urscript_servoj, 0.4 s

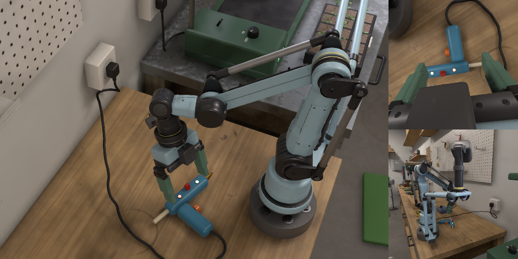R joints -15 -6 123 12 106 -143, 205 101 122, -32 12 -94, 34 94 1, 94. Camera -84 784 1146, 25 -61 -75, -92 -40 2
servoj([-0.2686, -0.1101, 2.1415, 0.2098, 1.8495, -2.4980])
rq_move(1)

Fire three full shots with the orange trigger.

halt
